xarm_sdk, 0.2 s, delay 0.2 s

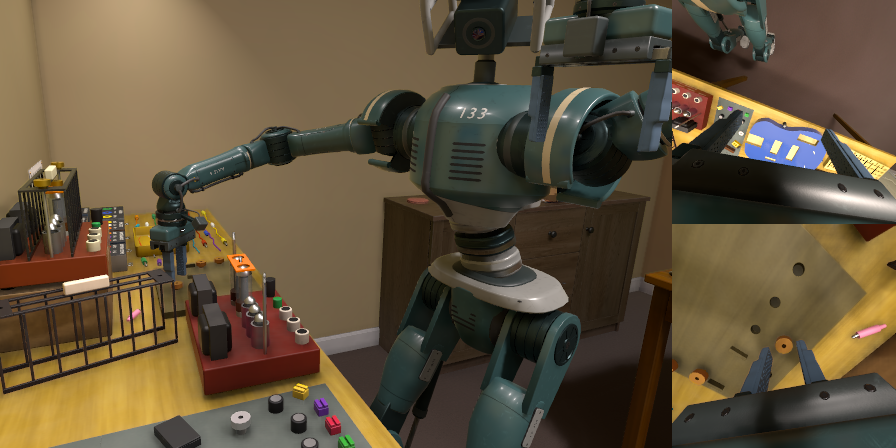R 489 -460 39, -1 0 -100, 75 66 0, 35. L 252 332 408, 0 0 -100, 0 100 0, 110. Base. Camera 767 612 437, -54 -80 -25, -83 56 2
right.set_servo_cartesian([488.8, -460.3, 38.8, -179.8, -0.2, 131.3])
right.set_gripper_position(272)
left.set_servo_cartesian([252.4, 331.8, 408.4, -179.9, 0.1, -179.9])
left.set_gripper_position(850)
base.move(0.0, 0.0, 0.0)

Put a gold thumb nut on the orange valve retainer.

right.set_servo_cartesian([488.6, -460.2, 36.6, -179.8, 0.0, 131.2])
left.set_servo_cartesian([252.2, 331.9, 408.4, -180.0, 0.1, -179.9])
